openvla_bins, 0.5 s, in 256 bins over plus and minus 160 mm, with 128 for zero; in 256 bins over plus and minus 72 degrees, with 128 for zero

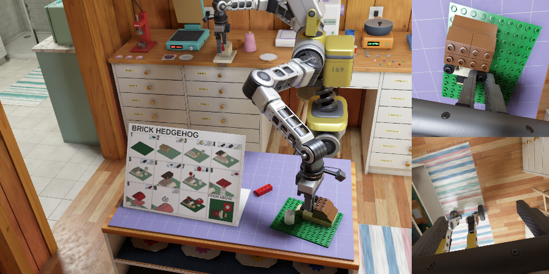R 83 -463 2146, 8 84 54, 24 -55 80, 110. L 331 217 1349, 8 84 54, -52 50 -69, 14. Base. Camera 1019, -8 -83 -55

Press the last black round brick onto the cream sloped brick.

128 128 128 128 128 128 255 129 133 131 128 128 128 1 128 128 128
